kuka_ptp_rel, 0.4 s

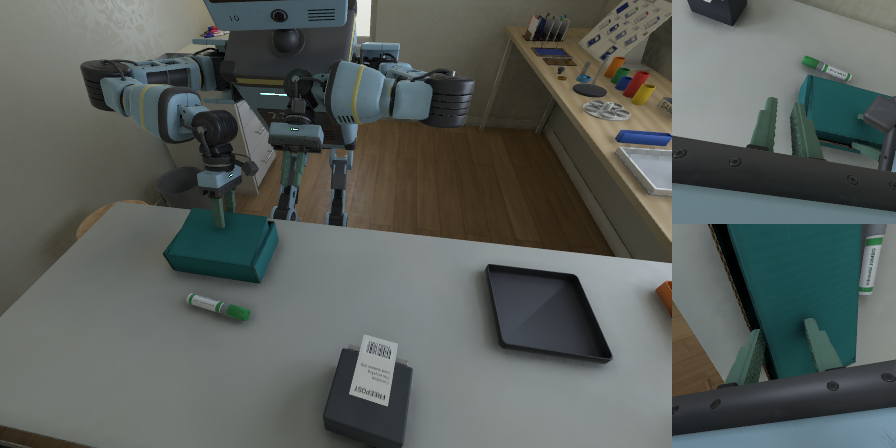R joints 139 24 -101 105 80 -78 -7, 557 -71 846, 36 0 -93, 93 0 36, 44. L joints 138 31 -90 131 52 -97 98, 519 94 946, 79 1 -61, 2 -100 1, 16. Torso joints 273. Base. Camera 1034 291 1359, -69 -13 -71, -17 99 -2

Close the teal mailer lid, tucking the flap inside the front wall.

R: PTP_REL {A1 -3.33, A2 -2.81, A3 2.99, A4 -12.47, A5 14.50, A6 -5.71, A7 -11.80}
R: GRIP(49.0)
